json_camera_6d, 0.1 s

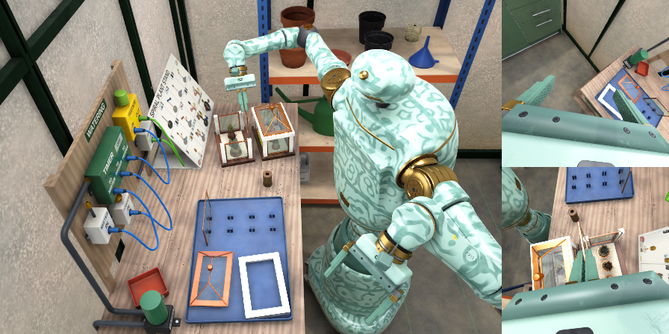R -25 -222 1549, 16 98 15, -98 18 -11, 2. L 205 261 841, -52 78 36, -58 -63 51, 110. Base. Camera 1154, -5 -70 -71
{"right": {"position": [-0.025, -0.222, 1.549], "rotation": [0.130, 0.131, -0.983, -0.978, 0.178, -0.106], "gripper": 0.002}, "left": {"position": [0.205, 0.261, 0.841], "rotation": [-0.623, -0.058, -0.780, -0.584, -0.629, 0.513], "gripper": 0.110}, "base": [0.000, 0.000, 0.000]}

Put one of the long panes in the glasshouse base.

{"right": {"position": [-0.025, -0.219, 1.552], "rotation": [0.130, 0.131, -0.983, -0.978, 0.178, -0.105], "gripper": 0.000}, "left": {"position": [0.205, 0.261, 0.840], "rotation": [-0.623, -0.058, -0.780, -0.584, -0.629, 0.513], "gripper": 0.110}, "base": [0.000, 0.000, 0.000]}
